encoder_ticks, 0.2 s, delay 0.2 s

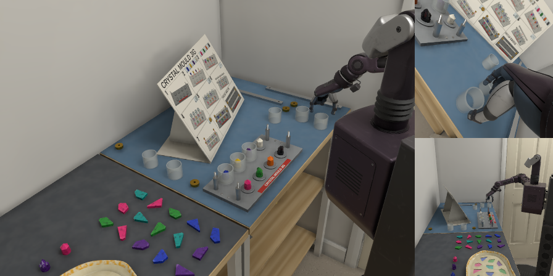R joints 109 65 -121 99 109 -40 -23, 509 -249 64, 0 0 -100, 69 72 0, 39, tips 13 4 104, 12 74 106, 5 37 62, -9 33 55, -18 33 50. Torso joints 614. Base. Camera -375 555 759, 76 -32 -57, -42 -90 -6
3284,2787,668,3175,3293,1596,1789,39,13,4,104,12,74,106,5,37,62,-9,33,55,-18,33,50,614,0,0,2048

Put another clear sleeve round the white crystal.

3238,2783,665,3169,3278,1639,1780,39,13,4,104,13,74,106,5,37,62,-9,33,55,-18,33,50,614,0,0,2048
